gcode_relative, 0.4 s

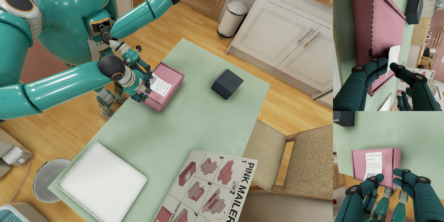R 467 -133 146, 17 42 -89, 7 -91 -42, 20, tips 0 -19 146, 12 18 146, -12 18 146. L 417 -36 103, 82 5 -58, 57 4 82, 4, tips 0 11 145, 12 -10 147, -12 -10 146. Base. Camera 684 -423 717, -15 41 -90, 84 53 10

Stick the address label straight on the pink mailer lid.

T1 G91 G1 X0.0 Y0.0 Z0.0 A0.0 B0.0 C0.0 S20.2
T2 G91 G1 X-0.8 Y3.1 Z0.0 A0.0 B0.0 C-1.5 S4.6
